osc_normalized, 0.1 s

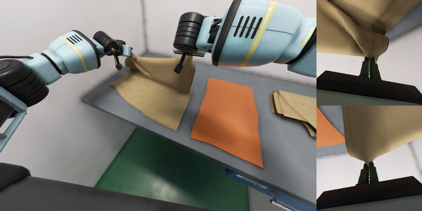R 715 -62 1038, 82 -18 -53, 21 98 -2, 4. L 843 275 961, 83 -11 -54, 14 99 1, 4. Base. Head 8 48. Camera 216 11 1230, 66 9 -74, 14 -99 0

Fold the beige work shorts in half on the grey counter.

[-0.045, 0.012, -0.051, 0.000, 0.000, 0.000, 1.00, -0.023, 0.008, -0.026, 0.000, 0.007, -0.007, 1.00, 0.000, 0.000, 0.000, 0.000, 0.000]
